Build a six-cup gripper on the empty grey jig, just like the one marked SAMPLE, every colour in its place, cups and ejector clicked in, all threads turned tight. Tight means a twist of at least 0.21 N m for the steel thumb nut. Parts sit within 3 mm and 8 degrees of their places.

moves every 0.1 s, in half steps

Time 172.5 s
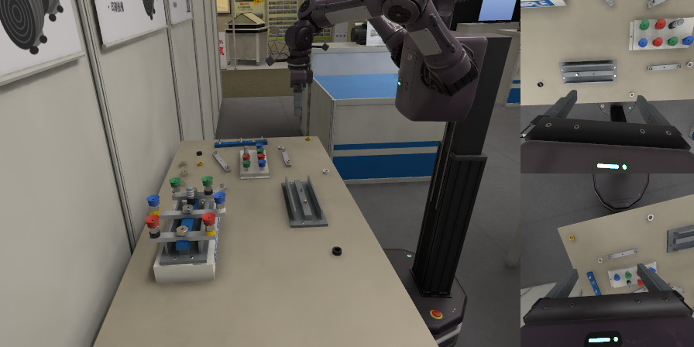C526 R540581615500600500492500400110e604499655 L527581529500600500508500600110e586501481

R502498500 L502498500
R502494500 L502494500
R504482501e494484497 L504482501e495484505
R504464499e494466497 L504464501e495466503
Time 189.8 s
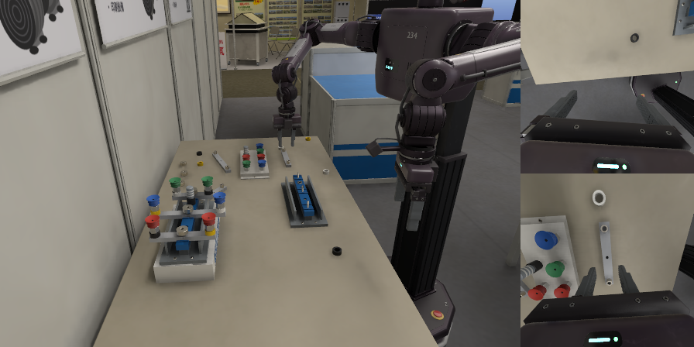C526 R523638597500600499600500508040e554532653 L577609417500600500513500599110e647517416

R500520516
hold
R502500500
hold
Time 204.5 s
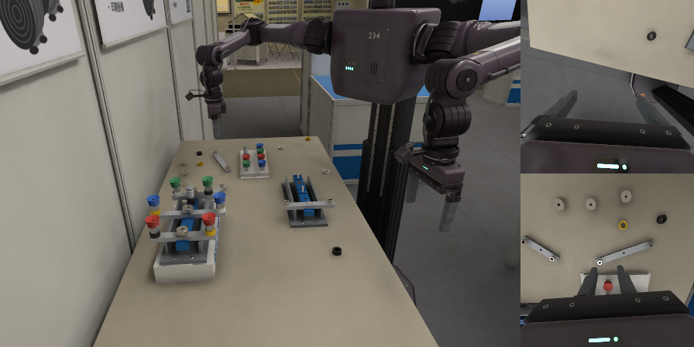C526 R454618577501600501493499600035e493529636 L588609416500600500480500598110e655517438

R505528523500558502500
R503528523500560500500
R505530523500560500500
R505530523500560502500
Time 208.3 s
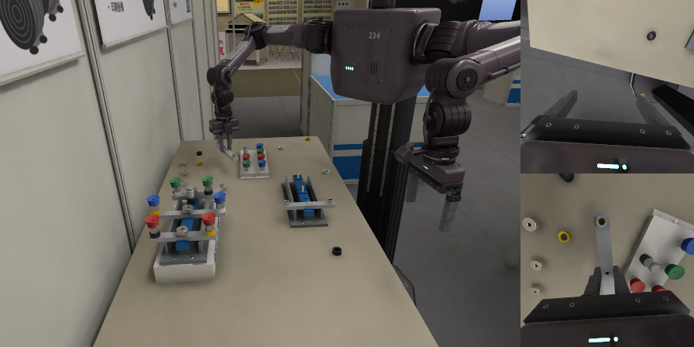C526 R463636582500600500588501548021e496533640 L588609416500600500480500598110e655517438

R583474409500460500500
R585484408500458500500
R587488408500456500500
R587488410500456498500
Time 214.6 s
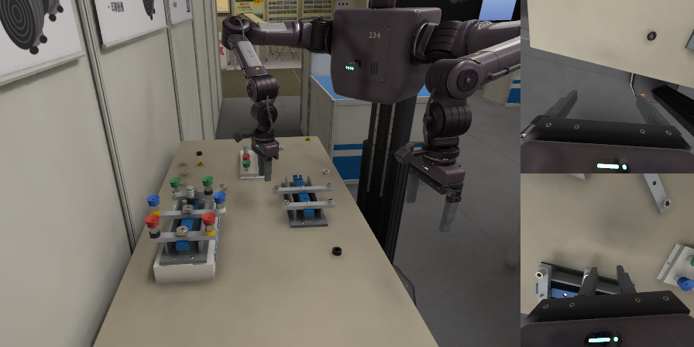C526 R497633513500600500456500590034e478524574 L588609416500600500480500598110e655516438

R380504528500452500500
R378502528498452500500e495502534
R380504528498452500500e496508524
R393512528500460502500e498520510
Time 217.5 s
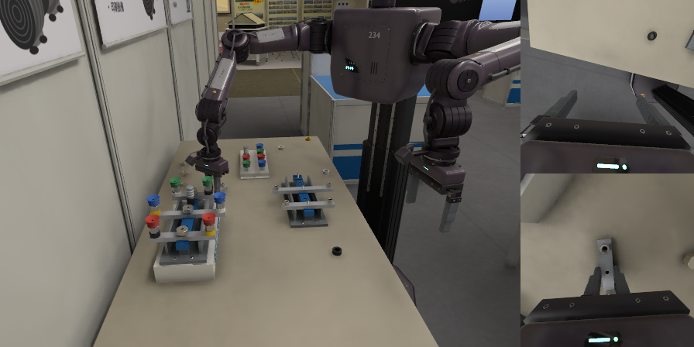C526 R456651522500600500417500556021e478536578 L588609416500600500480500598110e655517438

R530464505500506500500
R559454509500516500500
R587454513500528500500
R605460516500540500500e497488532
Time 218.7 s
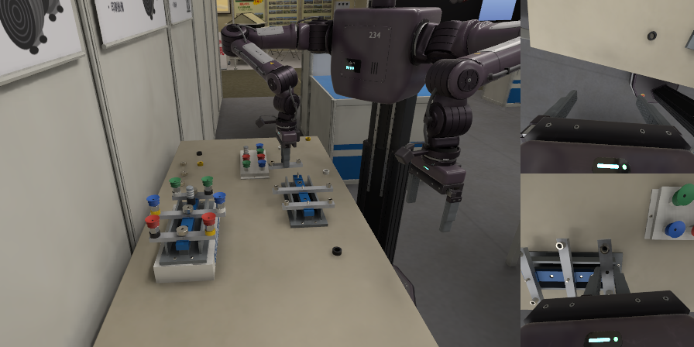C526 R521628530499600499488501599021e477531583 L588609416500600500480500598110e655517438

R573492511500520498500 Le492494499
R545502509
R525504506500504500500
R511504506
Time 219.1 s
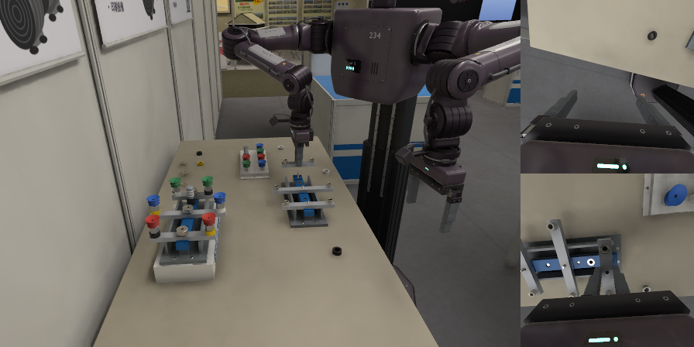C526 R530629531500600500495500600021e478533575 L588609416500600500480500598110e654516438

hold
hold
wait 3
R498514502
R498528502500498500500
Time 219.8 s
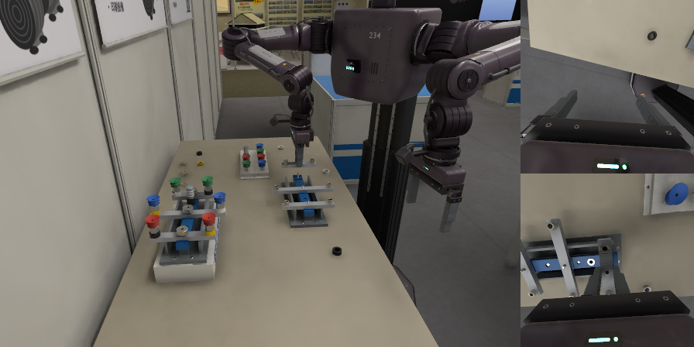C526 R530630531500600500495500600021e478534575 L588609416500600500480500598110e654516438

R499530504
R497526504
R500520502
R502516502
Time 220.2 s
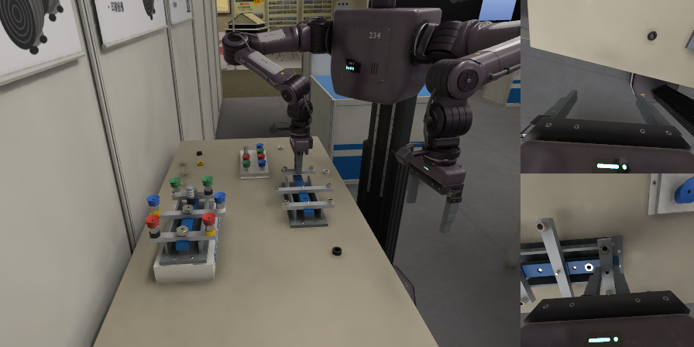C526 R529636531500600500494500600021e478537574 L588609416500600500480500598110e654516438

R500514502
R500516502
R502516502
R500514502
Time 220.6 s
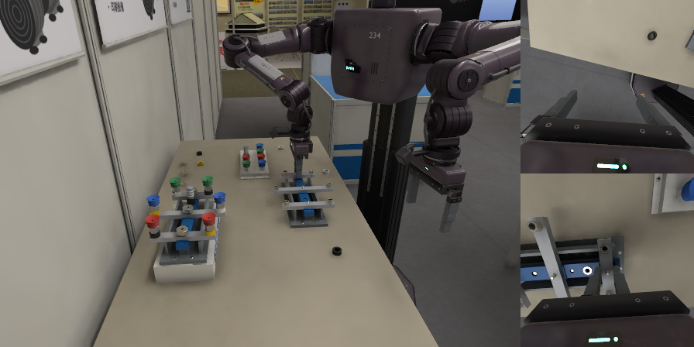C526 R529640531500600500494500600021e479540574 L588609416500600500480500598110e654516438

R500508502
hold
hold
R500498502
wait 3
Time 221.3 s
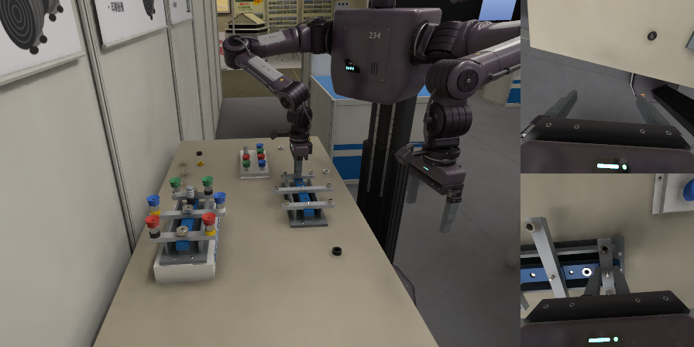C526 R529641531500600500494500600021e479540574 L588609416500600500480500598110e654516438

R502500502500500500520
hold
hold
hold
hold
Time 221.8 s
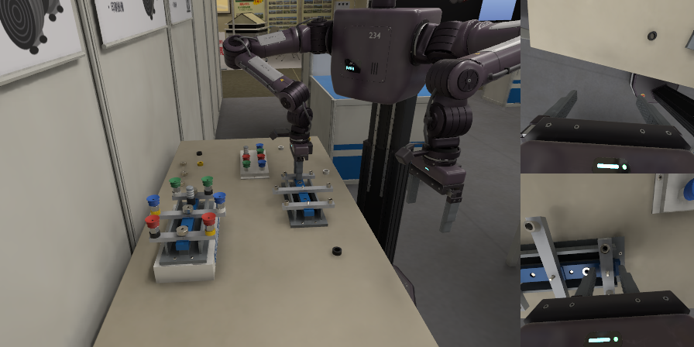C526 R529641531500600500494500600041e479540574 L588609416500600500480500598110e654516438

hold
R499494504
R499480504
R487464508500504500500
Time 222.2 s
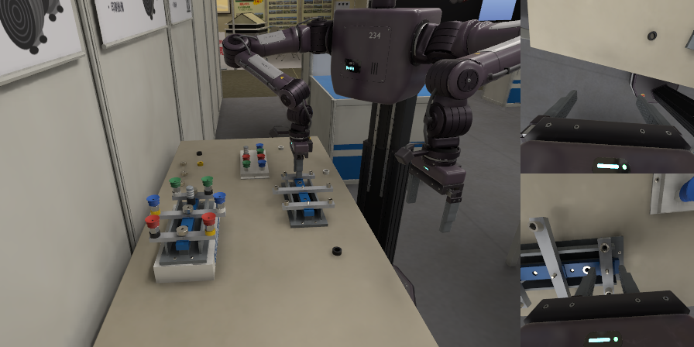C526 R529638531500600500494500600041e478539574 L588609416500600500480500598110e654516438

R460450522500516500500
R438450535500530498500
R427472539498546500500
R425492541500558500500
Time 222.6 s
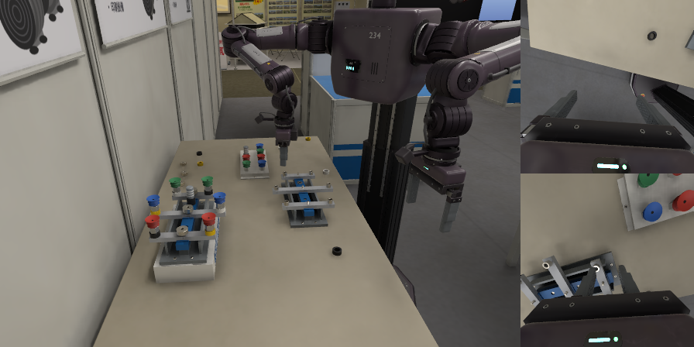C526 R515630538500600500522500598041e476533592 L588609416500600500480500598110e654516438

R427502539500562500500
R430504536500564500500e512494571
R432506536500562500500e515494561
R430504536500562500500
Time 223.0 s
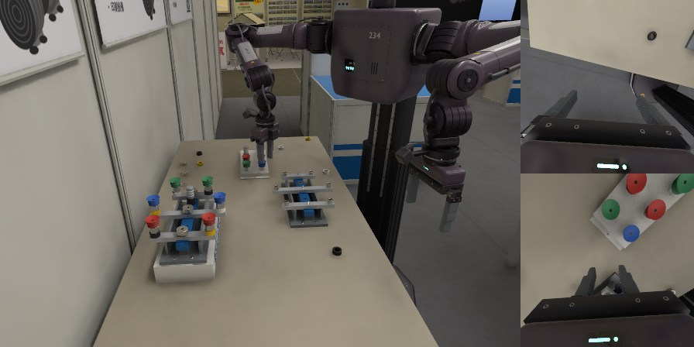C526 R499631546501600500565500576041e479532609 L588609416500600500480500598110e654516438

R429506538500562500500
R431506538500562500500
R432504536502564502500
R430504536502564502500
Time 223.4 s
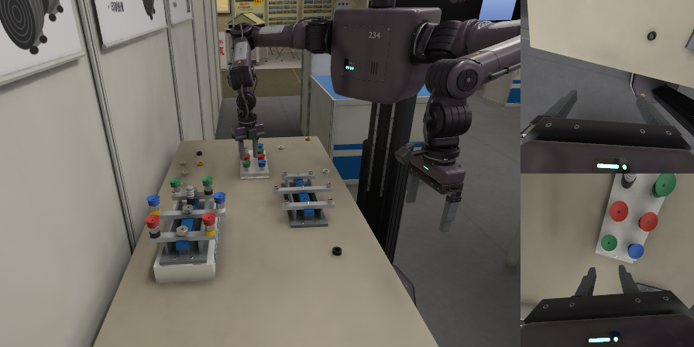C526 R484632554500600500593500536041e483533620 L588609416500600500480500598110e654516438

R430504536500562500500
R432504536500562500500
R432506536500562500500
R432506536500562502500
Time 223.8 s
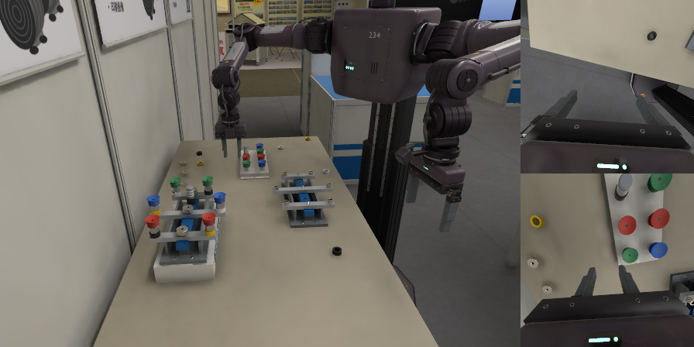C526 R468634561500600500599500489041e486533626 L588609416500600500480500598110e654516438

R432504536500562502500
R432504536500562500500e498494500
R432504536500562500500
R430502534500562502500
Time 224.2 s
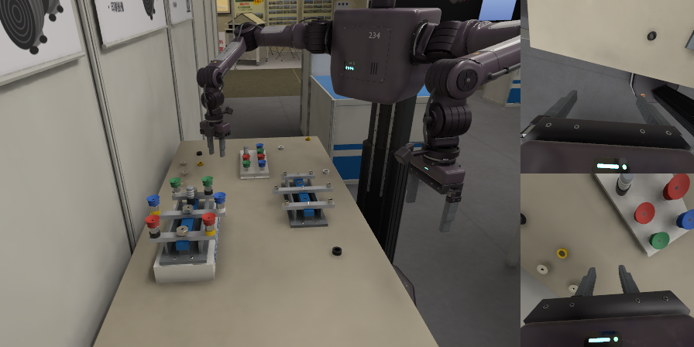C526 R452635569500600500583500444041e486533627 L588609416500600500480500598110e654516438

R432504536500562502500
R432504536500562500500
R432504536500562500500
R432504534502562502500
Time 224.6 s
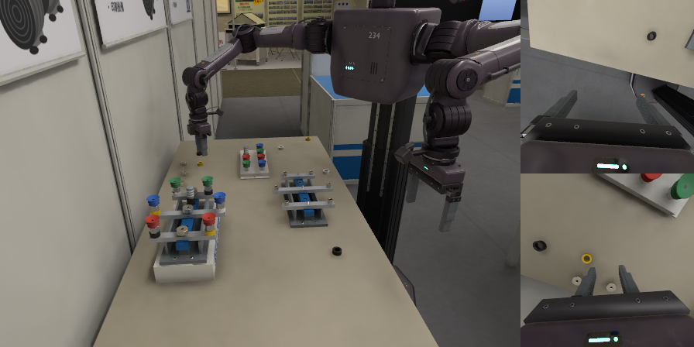C526 R437636577500600500547500412041e485534624 L588609416500600500480500598110e654516438

R432506536502562502500
R428506536500556502500
R427508539500544500500
R436512535500530500500e477512440
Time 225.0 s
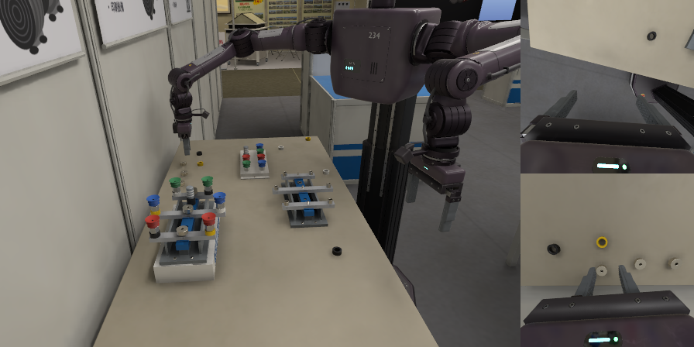C526 R421638585500600500510500401041e482537616 L588609416500600500480500598110e654516438

R456514524500516502500
R474510514
R493506507
hold
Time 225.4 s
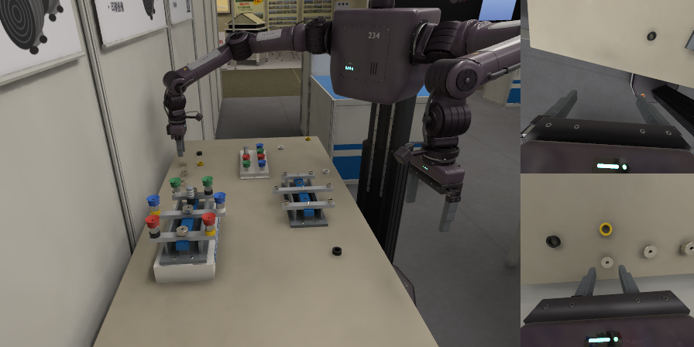C526 R415641588500600500506500400041e480538610 L588609416500600500480500598110e655516438

hold
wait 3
R504498501
hold
R504498501
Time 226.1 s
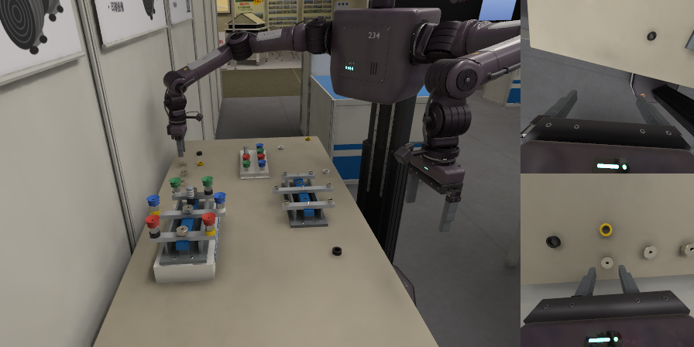C526 R416641587499600500506500400041e480538610 L588609416500600500480500598110e655516438

hold
hold
R502514500
R502530500
R502540500
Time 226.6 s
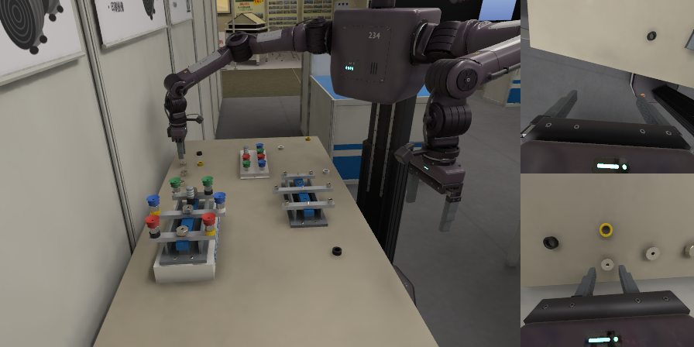C526 R416644588499600500506500400041e480540608 L588609416500600500480500598110e655516438

R504544501500500498500
R504536501
R502522500
R502508500500500502500
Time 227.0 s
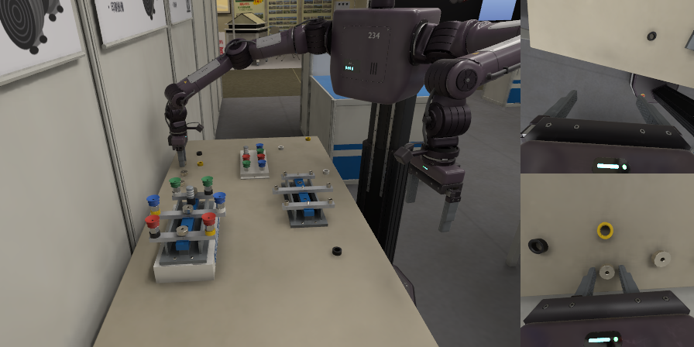C526 R415652587501600500506500400041e479546603 L588609416500600500480500598110e655516438

hold
hold
hold
R504498501500500500460
hold
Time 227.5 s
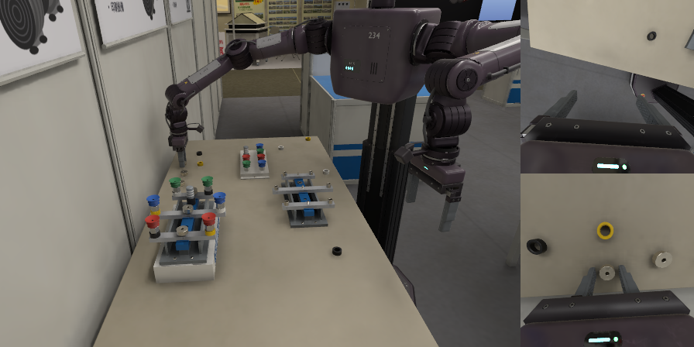C526 R416653587500600500506500400041e479546603 L588609416500600500480500598110e655516438

hold
hold
hold
hold
R504494501
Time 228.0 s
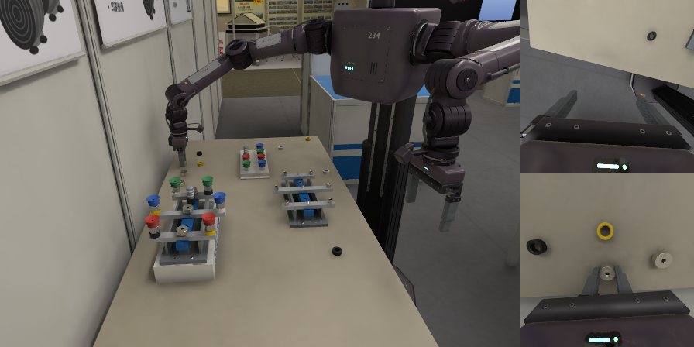C526 R416653587500600500506500400027e479546604 L588609416500600500480500598110e655516438

R507482495
R516470488500498500500
R539462468500492500500
R563462447500484500500
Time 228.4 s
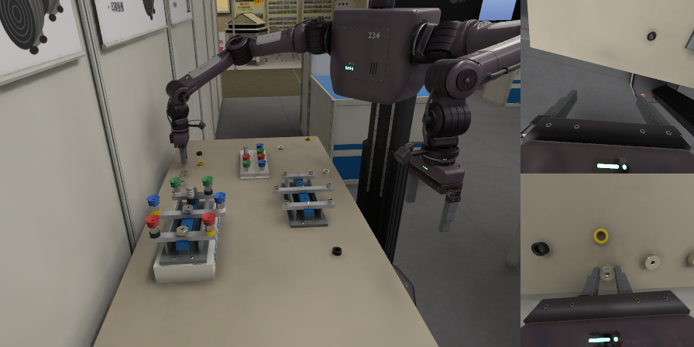C526 R419648584500600500509500400027e480541609 L588609416500600500480500598110e655516438

R581468431500468500500
R589476422500452500500e504476517
R592480417500444500500
R591482419500442498500
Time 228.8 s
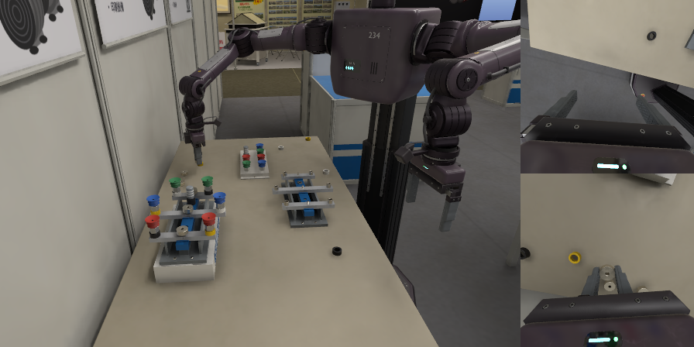C526 R435642569499600500535501406027e481536616 L588609416500600500480500598110e654516438

R591482421500442498500
R591480421498442498500
R591480419498440500500
R591482421500440500500e485494451
